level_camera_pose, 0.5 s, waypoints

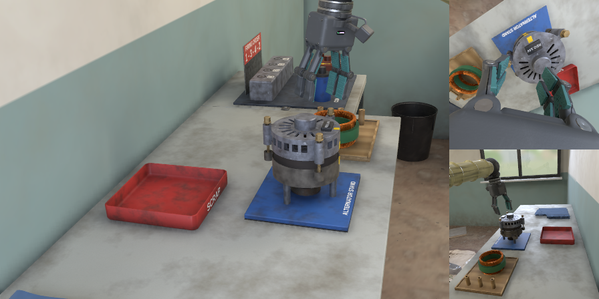R 168 335 993, -15 99 -3, -88 -15 -46, 65. Camera 1318, -3 41 91, 100 6 0
R542584498485599497412485454065

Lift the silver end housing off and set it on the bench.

R537583494469595495416475547065
